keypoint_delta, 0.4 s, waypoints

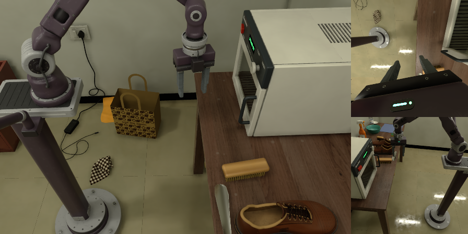R 48 616 667, 0 100 -5, 97 1 26, 63. Camera 843, -1 74 67, 100 1 0

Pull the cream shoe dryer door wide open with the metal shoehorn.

R537510481498501515503499479
